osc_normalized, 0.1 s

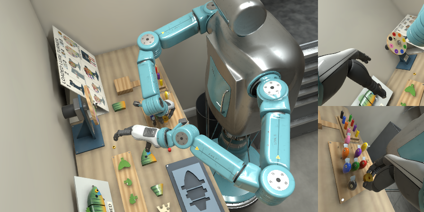R 366 -17 67, 10 0 -100, -81 -58 -8, 25, tips 15 26 124, 24 66 125, 6 66 126. L 535 186 264, 45 -25 -86, -74 43 -51, 96, tips 15 12 123, 21 -106 124, 4 -106 125. Base. Camera 550 783 1182, -13 -61 -78, -95 29 -8

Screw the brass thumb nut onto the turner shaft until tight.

[0.051, -0.011, 0.089, 0.000, -0.155, 0.000, 0.79, 0.000, 0.006, -0.003, -0.001, -0.010, 0.003, 0.000, 0.000, 0.000, 0.000, 0.000, 0.000, 0.000, 0.000, 0.000, -1.00, 0.000, 0.000, 0.000, 0.000, 0.000, 0.000, 0.000, 0.000, 0.000, 0.000, 0.000, 0.000]
